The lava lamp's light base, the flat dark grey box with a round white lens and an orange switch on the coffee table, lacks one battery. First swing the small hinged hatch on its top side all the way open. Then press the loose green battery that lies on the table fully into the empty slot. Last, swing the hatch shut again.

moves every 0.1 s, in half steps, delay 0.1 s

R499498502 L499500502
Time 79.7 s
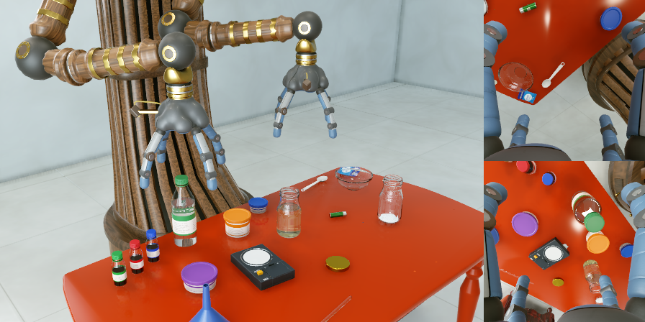C522 R463615521500600500577500564195t500390679i609500679m500609679r391500679e369554564 L544611598500600500423500436196t500610679i610500679m500390679r390500679e448545637

Ri503500499r497500499
Ri513500494r487500494 L501498503
R501498503i523500489r477500489
Ri526500486r474500486
Ri521500486r479500486
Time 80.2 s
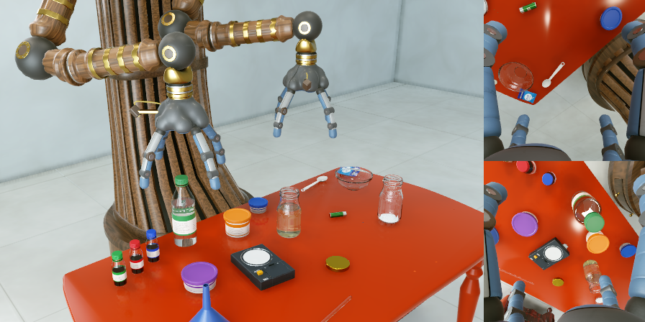C522 R463615521500600500577500564195t500390679i627500671m500609679r373500671e369554564 L544611598500600500423500436196t500610679i610500679m500390679r390500679e448545637

Ri514500489r486500489
Ri505500495r495500495
Ri506500494r494500494
Ri505500496r495500496
Ri508500493r492500493e506508511
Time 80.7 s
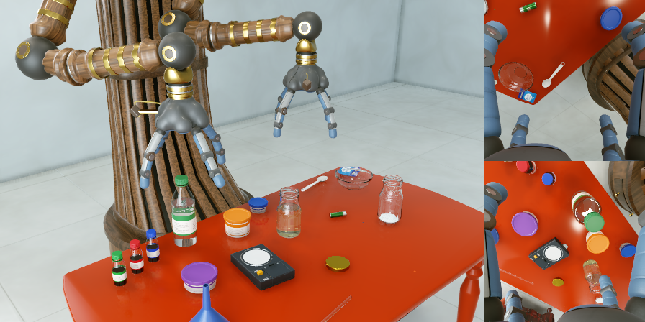C522 R463615521500600500577500564195t500390679i640500663m500609679r360500663e369554564 L544611598500600500423500436196t500610679i610500679m500390679r390500679e448545637

Ri505500496r495500496e517520528
Ri503500497r497500497e524528538
Re527528539
Re529526540
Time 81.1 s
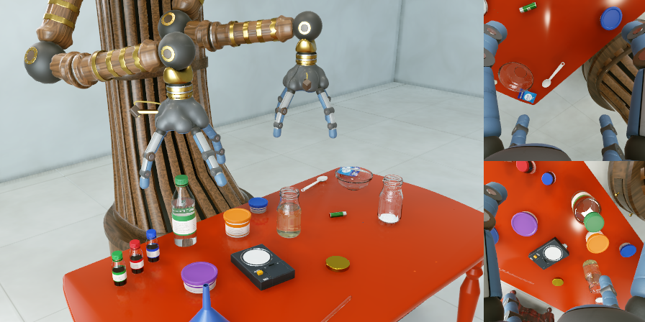C522 R463615521500600501577499564195t500390679i645500658m500609679r355500658e373559571 L544611598500600500423500436196t500610679i610500679m500390679r390500679e448545637

Re531524541
Re534524540
Re534522538
Re534520538
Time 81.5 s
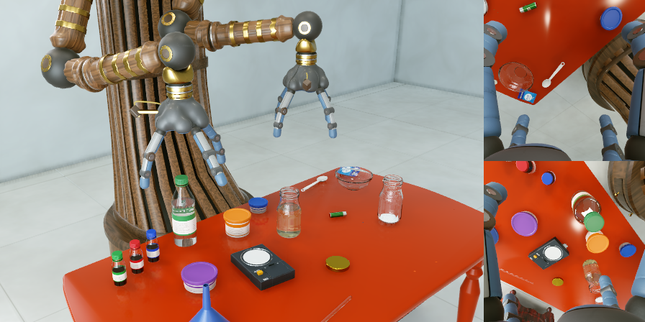C522 R463615521500600501577499564195t500390679i646500658m500609679r354500658e378563578 L544611598500600500423500436196t500610679i610500679m500390679r390500679e448545637

Re535518536
Re535518536
Re536516534
Re537514532
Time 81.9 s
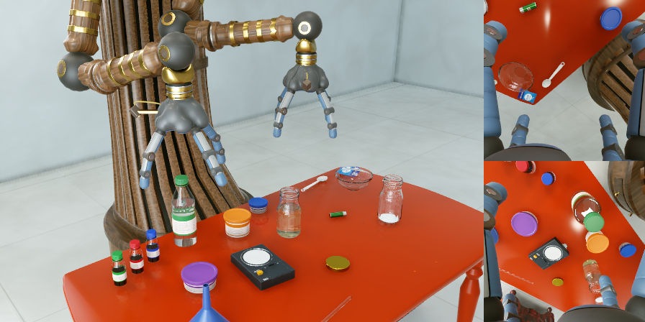C522 R463615521500600501577499564195t500390679i646500657m500609679r354500657e385567586 L544611598500600500423500436196t500610679i610500679m500390679r390500679e448545637

Re538514533
Re538512533
Re536510530
Re534508527
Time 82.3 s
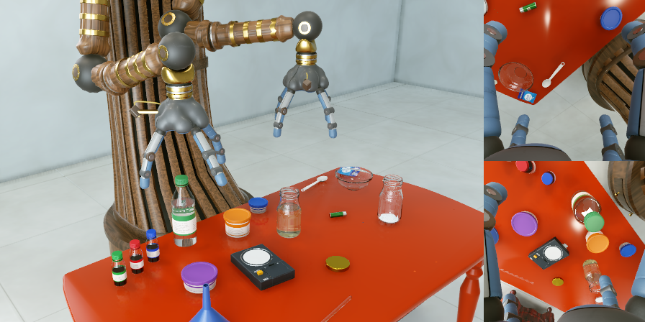C522 R463615521500600500577499564195t500390679i646500657m500609679r354500657e393570594 L544611598500600500423500436196t500610679i610500679m500390679r390500679e448545637

Re533506524
Re532506522
Re527504519
R507496499t500505500m500496500e544504520 L504498506
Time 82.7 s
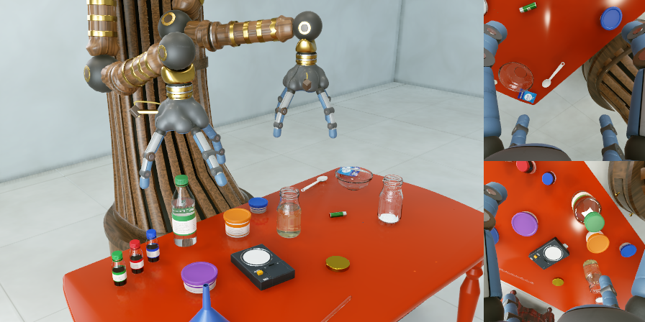C522 R463615521500600500577499564195t500390679i646500657m500609679r354500657e399572599 L544611598500600500423500436196t500610679i610500679m500390679r390500679e448545637

R520492493501502503500t500510500m500490500 L516492515498500499500
R535490488t500512500m500489500e630498536 L526488526499500497500
R545486484503502503500t500510500m500489500e642488527 L537486532498500495500
R550482479503504503500t500507500m500489500e634480509 L540486535
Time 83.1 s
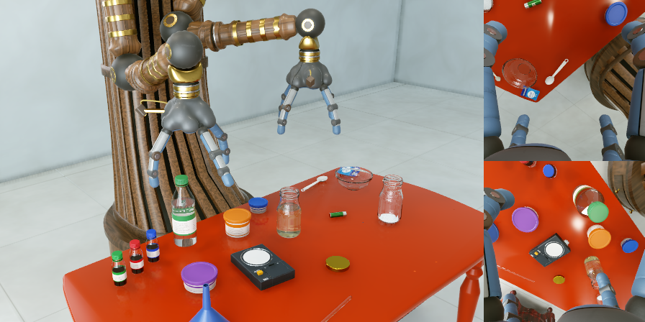C522 R470613518499600503577499563174t500404679i646500657m500597679r354500657e424571606 L549609602502600499423501436196t500610679i610500679m500390679r390500679e450547638

R553480476502504505500t500505500m500489500e621472495 L540484540499500497500
R566480471502504505500t500505500m500489500e622462482 L550478548498500495500
R582476464504506506500t500506500m500489500 L563474558497500492500
R590478459504508506500t500507500m500489500 L570474563497500492500
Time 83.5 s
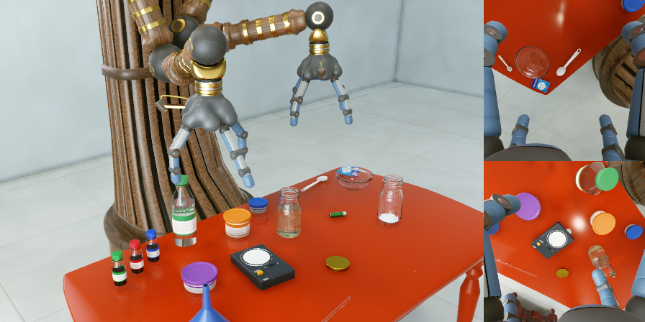C522 R481610513497600506579499561155t500410679i646500657m500585679r354500657e444566604 L558605611505600498423503436196t500610679i610500679m500390679r390500679e454549638

R593482458504508506500t500508500m500489500 L572472566497500492500
R593490456504508506500t500508500m500489500 L572470566497500492500
R593496456504510506500t500508500m500489500e585432444 L571470565499500493500
R587514460505510504500t500508500m500488500e578428445 L571472565499498493500
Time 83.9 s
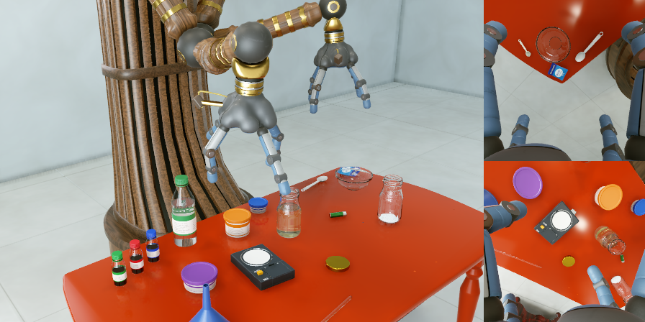C522 R501607503492599512583500556132t500420679i646500657m500571679r354500657e467553593 L575599625511599495423505436196t500610679i610500679m500390679r390500679e465555641

R579534465503508503500t500508500m500488500e557436443 L569472565497498492500
R552550478t500508500m500488500e525464459 L563474558497500492500
R522556494498502499500t500510500m500487500 L556476553497500492500e566536555
R504556502t500512500m500487500 L553476550497500492500e572548594
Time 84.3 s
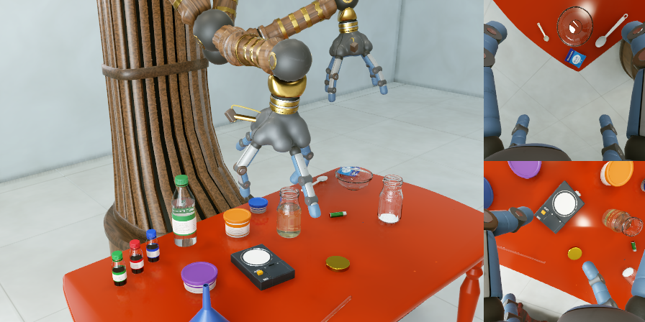C522 R516617497490598516586501552103t500432679i646500657m500555679r354500657e479540581 L591593639516598493424508435196t500610679i610500679m500390679r390500679e483563648

R499544502t500512500m500487495 L551478549499500493500e576546611
R498530504t500513500m500487489 L545482542498500495500e570534604
R499516502t500513500m500489487 L533486531e553520582
Rt500513496m500489489 L518490518497500497500e533510557
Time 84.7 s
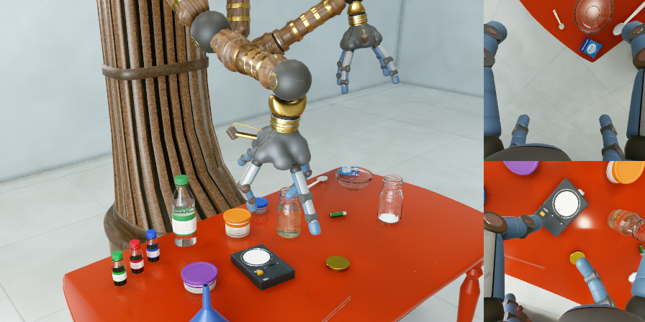C522 R516624497490598515586501551073t500447679i646500657m500539671r354500657e478541580 L600589647520598493425511435196t500610679i610500679m500390679r390500679e495570665

Rt500513490m500489494 L505496509e515506528
R497498501t500511488m500489497 L499498502e507502509
Rt500511488m500493499 Le506500502
Rt500511493m500496499
